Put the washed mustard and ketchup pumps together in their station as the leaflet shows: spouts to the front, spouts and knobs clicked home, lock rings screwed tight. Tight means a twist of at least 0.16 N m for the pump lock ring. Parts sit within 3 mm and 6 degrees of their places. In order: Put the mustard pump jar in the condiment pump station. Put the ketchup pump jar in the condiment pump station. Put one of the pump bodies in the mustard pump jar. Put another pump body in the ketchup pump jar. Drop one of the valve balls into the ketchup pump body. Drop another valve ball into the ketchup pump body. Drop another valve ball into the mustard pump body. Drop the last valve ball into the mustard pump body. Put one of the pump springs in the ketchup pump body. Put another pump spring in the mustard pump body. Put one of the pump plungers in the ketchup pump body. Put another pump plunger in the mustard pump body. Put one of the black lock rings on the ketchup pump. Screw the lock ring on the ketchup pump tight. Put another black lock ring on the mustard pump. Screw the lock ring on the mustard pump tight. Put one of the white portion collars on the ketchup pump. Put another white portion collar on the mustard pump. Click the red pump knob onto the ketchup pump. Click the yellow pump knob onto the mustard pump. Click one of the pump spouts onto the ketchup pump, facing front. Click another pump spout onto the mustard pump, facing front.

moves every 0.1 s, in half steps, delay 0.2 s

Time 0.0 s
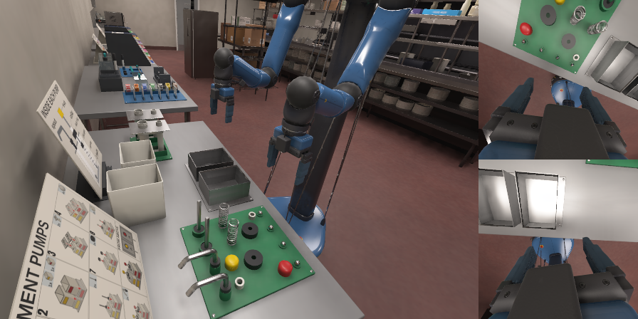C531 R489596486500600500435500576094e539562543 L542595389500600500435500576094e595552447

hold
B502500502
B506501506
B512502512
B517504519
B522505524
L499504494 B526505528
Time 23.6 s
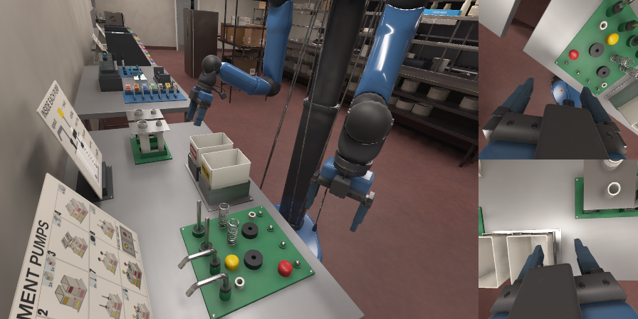C531 R455599478473594478439501580062e536569526 L562595349500600500419500558094e600552418

R403488513499476502500
R401492512498476503500
R400496513498478503500
R401498512499478502500
R407506510499478502500
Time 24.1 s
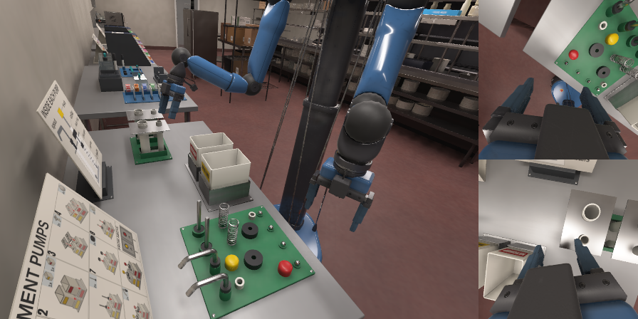C531 R428596481477593471423501564062e512565520 L562595349500600500419500558094e600552418

R418514510499480502500
R448524508501488503500
R477530502501494503500
R496520500
hold
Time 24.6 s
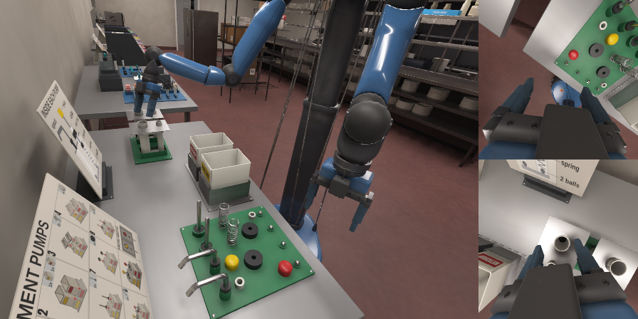C531 R407600483481592466413501550062e496558518 L562595349500600500419500558094e600552418

R502500501
R502502501500500500500
hold
R500500500
hold
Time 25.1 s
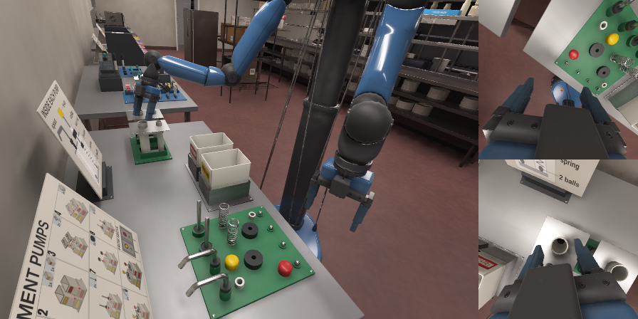C531 R407602483481592466413500549062e496558519 L562595349500600500419500558094e600552418

hold
hold
R500516500
R497532501
R497538501
R499534502
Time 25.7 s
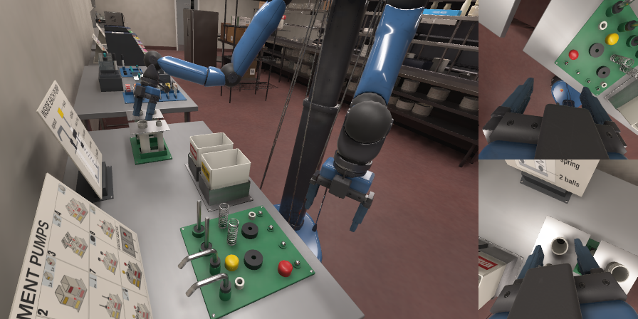C531 R407605483481592466413500549062e496558518 L562595349500600500419500558094e600552418

R502520501
hold
hold
R500498500500500500460
R500500500500500500460
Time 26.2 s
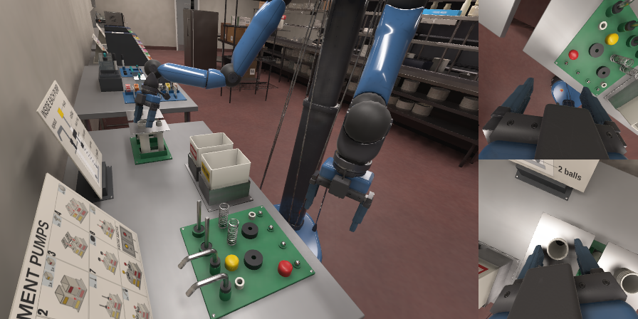C531 R406610483481592466413500549062e496558519 L562595349500600500419500558094e600552418

R500500500500500500460
R500500500500500500460
R500498500500500500460
hold
hold
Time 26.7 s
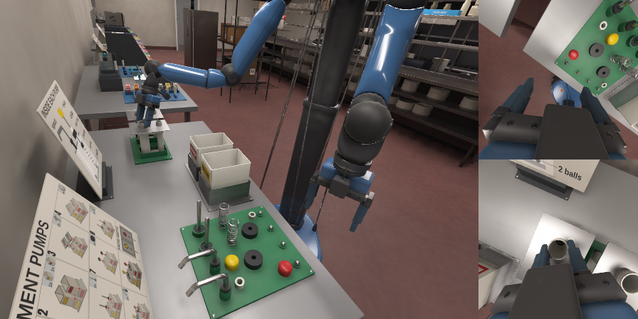C531 R406610483481592466413500549038e496558519 L562595349500600500419500558094e600552418

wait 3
R500478500
R500454500
R500436500
R504428498
R517420480
R530420460
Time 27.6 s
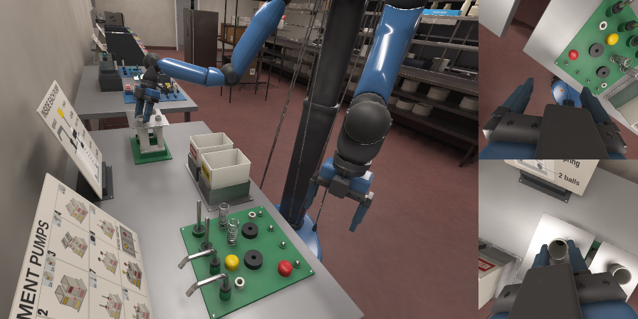C531 R406601483481592466413500549038e495558518 L562595349500600500419500558094e600552418

R540428443
R547434432
R553440427
R557446427
R564454431
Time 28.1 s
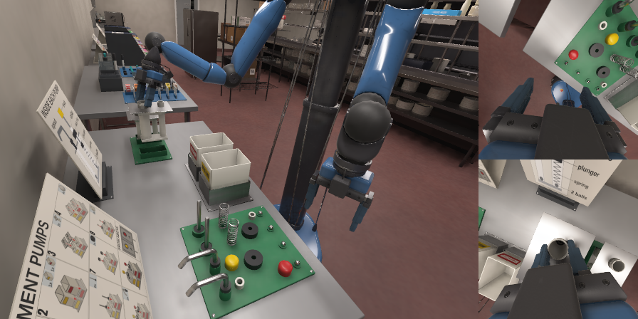C531 R416581470481592467413500550038e497558512 L562595349500600500419500558094e600552418

R571460436
R579464441
R584468444
R588474449
R594478455497500501500
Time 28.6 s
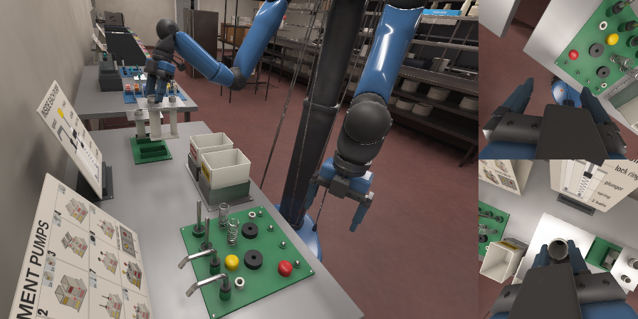C531 R435570452481592467413500550038e504560506 L562595349500600500419500558094e600552418

R596482463496500502500
R599484470495498504500
R600486472493498503500
R601490471494500501500
R600494468496500500500
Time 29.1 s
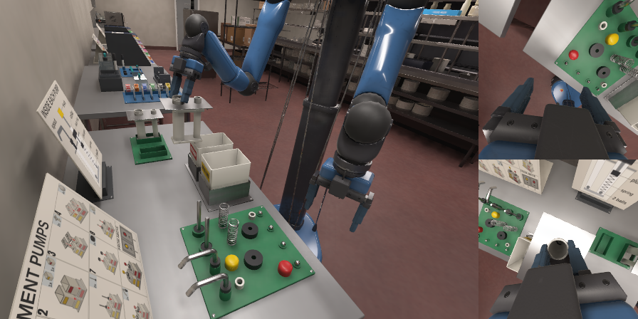C531 R461565440478591464413499549038e518564506 L562595349500600500419500558094e600552418

R598496467
R593502464501498498500
R582512464503498495500
R554522470506500494500
R527526479508500495500
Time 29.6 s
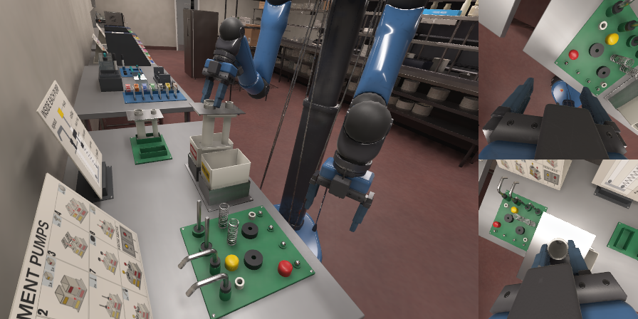C531 R487565431478590462413499549038e527566506 L562595349500600500419500558094e600552418

R508516491
R501504498
R499498502501500498500
hold
R502496501
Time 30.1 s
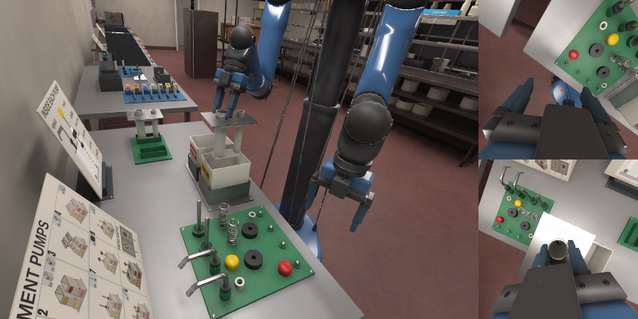C531 R493570427481592466413500549038e528565505 L562595349500600500419500558094e600552418

hold
hold
hold
R501514503
R501534503501498498500
R501550503
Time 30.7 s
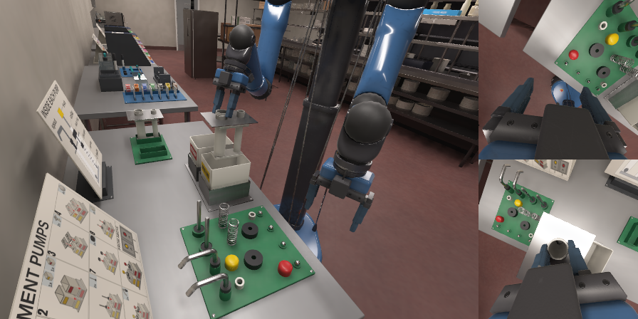C531 R493570427481592466413500549038e528566506 L562595349500600500419500558094e600552418

R502558501
R502564501
R502564501
R502564501
R503564502
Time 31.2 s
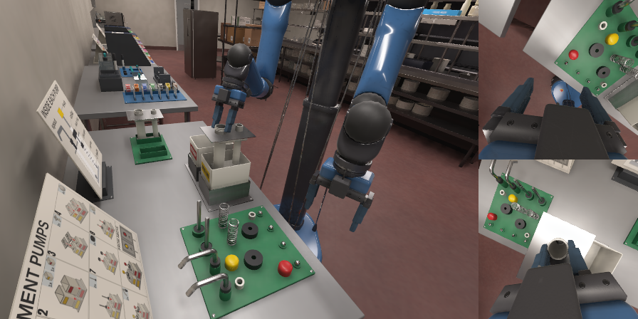C531 R492586427482593467413500549038e532567514 L562595349500600500419500558094e600552418

R502558501
R501554503
R501538503
R501524503
R502518501
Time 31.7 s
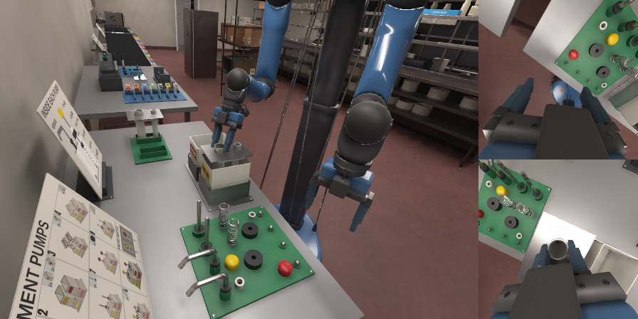C531 R493604427482593467413500549038e534568519 L562595349500600500419500558094e600552418

R502516501
R502508501
hold
hold
R500498500500500500516
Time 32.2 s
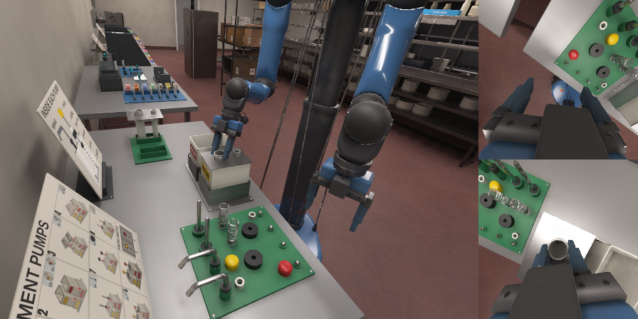C531 R493608427482593467413500549038e534568519 L562595349500600500419500558094e600552418

hold
hold
hold
hold
hold
hold
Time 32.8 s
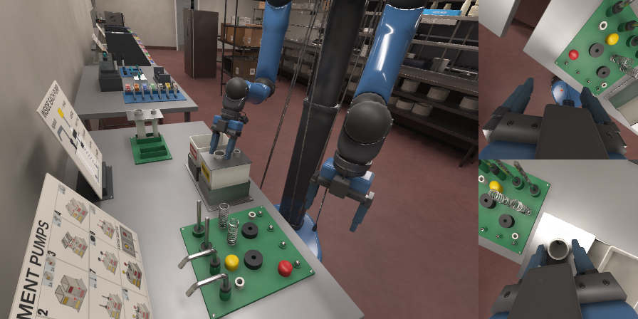C531 R493608427482593467413500549054e534568519 L562595349500600500419500558094e600552418

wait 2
R502478501500500500508
R498458503
R483450516500502500500
R465454530
R444464548500504500500
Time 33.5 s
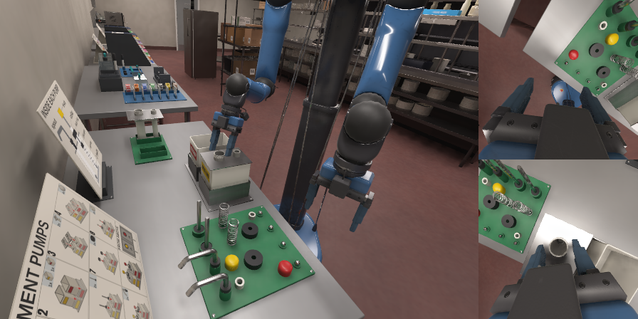C531 R492602428482593467413500549054e533568518 L562595349500600500419500558094e600552418

R428476563500506500500
R421486571
R419492570500504500500
R419496570500506500500
R420498568499506502500
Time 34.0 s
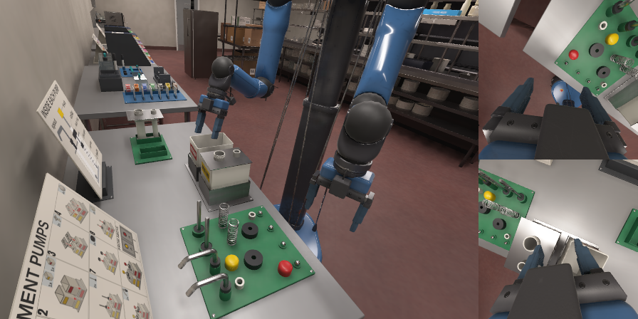C531 R474595443481593467414501552062e532568521 L562595349500600500419500558094e600552418

R420500568501504503500
R419500570502504501500
R419498570502506501500
R419500570502506501500
R419500570502506501500
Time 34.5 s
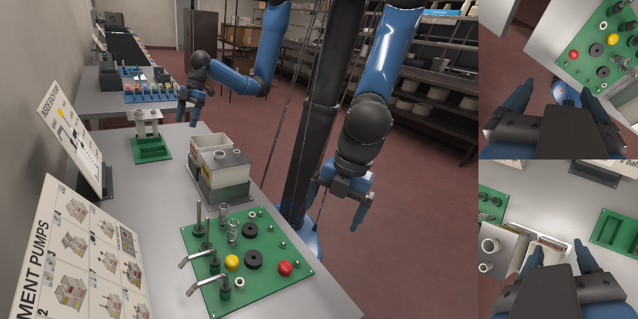C531 R452594462480592468417501555062e527568521 L562595349500600500419500558094e600552418

R419498570499506502500
R419498570
R421500571502504501500
R421500571502506501500
R419498570
